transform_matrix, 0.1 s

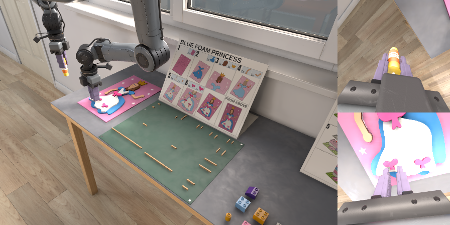R 144 55 751, 0 0 -100, -45 -89 0, 17. L 242 289 829, 0 0 -100, -94 -34 0, 26. Base. Camera -641 -607 1391, 75 28 -60, 36 -93 0
right matrix: 0.893 -0.449 0.000 0.144 -0.449 -0.893 0.003 0.055 -0.001 -0.003 -1.000 0.751; gripper: 0.017
left matrix: 0.343 -0.939 -0.002 0.242 -0.939 -0.343 0.004 0.289 -0.005 0.000 -1.000 0.829; gripper: 0.026
base: 0.000 0.000 0.000

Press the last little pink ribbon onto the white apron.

right matrix: 0.894 -0.449 0.001 0.153 -0.449 -0.894 0.001 0.040 0.001 -0.001 -1.000 0.749
left matrix: 0.343 -0.939 -0.002 0.242 -0.939 -0.343 0.005 0.288 -0.005 0.000 -1.000 0.829; gripper: 0.015
